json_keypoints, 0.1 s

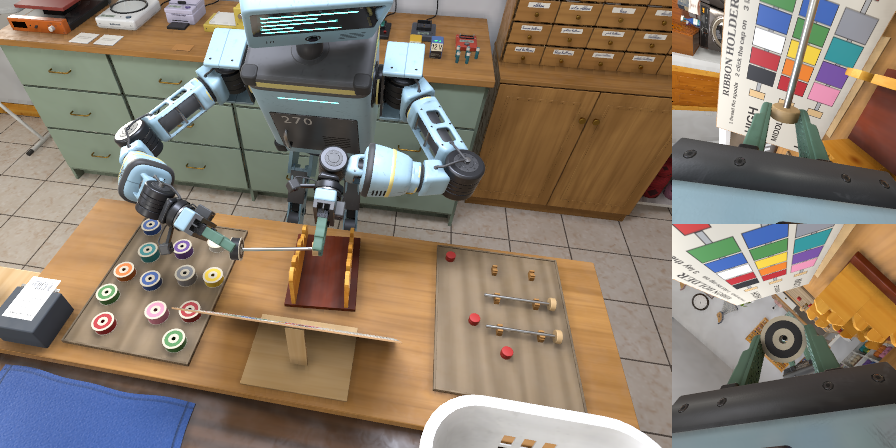R 625 -77 206, 27 92 -29, -56 -10 -82, 49. L 595 112 206, 92 0 -40, -40 -7 -91, 30. Base. Camera 1209 262 955, -67 -12 -73, -17 98 0
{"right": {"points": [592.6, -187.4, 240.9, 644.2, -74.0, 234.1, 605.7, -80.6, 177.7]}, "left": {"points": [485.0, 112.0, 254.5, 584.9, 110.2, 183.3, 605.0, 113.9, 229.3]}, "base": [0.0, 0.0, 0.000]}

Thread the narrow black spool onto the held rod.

{"right": {"points": [592.6, -187.5, 240.9, 641.4, -74.5, 230.1, 608.4, -80.2, 181.9]}, "left": {"points": [485.8, 107.3, 255.3, 591.7, 106.4, 198.0, 599.9, 107.9, 216.6]}, "base": [0.0, -0.1, 0.000]}
